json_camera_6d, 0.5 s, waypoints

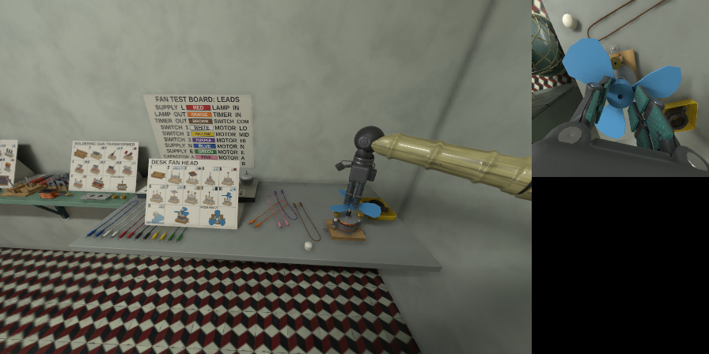R 338 82 687, 0 89 46, 55 -38 74, 40. Base. Camera 559, 0 -89 -46
{"arm": {"position": [0.338, 0.082, 0.687], "rotation": [-0.833, -0.253, 0.492, 0.553, -0.381, 0.741], "gripper": 0.040}, "base": [0.000, 0.000, 0.000]}

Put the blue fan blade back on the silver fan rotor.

{"arm": {"position": [0.337, 0.094, 0.693], "rotation": [-0.833, -0.252, 0.492, 0.553, -0.381, 0.741], "gripper": 0.031}, "base": [0.000, 0.000, 0.000]}
